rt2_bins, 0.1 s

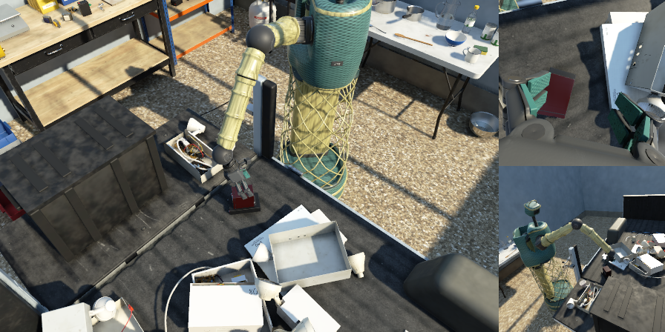R 807 -487 210, 6 41 -91, 99 8 10, 105. Camera 1872 -491 1597, -65 1 -76, 3 100 -1

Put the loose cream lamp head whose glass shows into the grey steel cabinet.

0 146 139 131 126 118 124 16
